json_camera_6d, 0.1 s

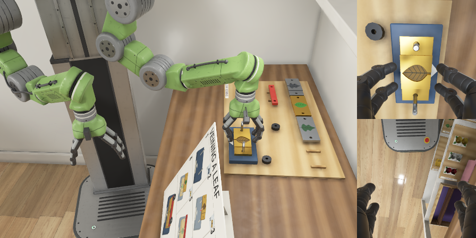R -248 110 978, 7 79 61, 99 -13 6, 126, tips 18 -74 147, 18 74 147, -18 74 147, -18 -74 147. L 212 54 1054, 7 79 60, -99 -2 14, 62, tips 18 39 147, 18 -39 147, -18 -39 147, -18 39 147. Base. Camera 755, -7 -79 -61
{"right": {"position": [-0.248, 0.110, 0.978], "rotation": [-0.122, -0.598, 0.792, 0.990, -0.126, 0.057], "gripper": 0.126, "thumb": [0.018, -0.074, 0.147], "index": [0.018, 0.074, 0.147], "middle": [-0.018, 0.074, 0.147], "ring": [-0.018, -0.074, 0.147]}, "left": {"position": [0.212, 0.054, 1.054], "rotation": [-0.119, 0.608, -0.785, -0.991, -0.019, 0.136], "gripper": 0.062, "thumb": [0.018, 0.039, 0.147], "index": [0.018, -0.039, 0.147], "middle": [-0.018, -0.039, 0.147], "ring": [-0.018, 0.039, 0.147]}, "base": [0.000, 0.000, 0.000]}

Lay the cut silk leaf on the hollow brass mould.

{"right": {"position": [-0.248, 0.109, 0.978], "rotation": [-0.122, -0.598, 0.792, 0.990, -0.127, 0.057], "gripper": 0.126, "thumb": [0.018, -0.074, 0.147], "index": [0.018, 0.074, 0.147], "middle": [-0.018, 0.074, 0.147], "ring": [-0.018, -0.074, 0.147]}, "left": {"position": [0.211, 0.030, 1.044], "rotation": [-0.153, 0.608, -0.779, -0.986, -0.040, 0.163], "gripper": 0.040, "thumb": [0.018, 0.027, 0.147], "index": [0.018, -0.027, 0.147], "middle": [-0.018, -0.027, 0.147], "ring": [-0.018, 0.027, 0.147]}, "base": [0.000, 0.000, 0.000]}
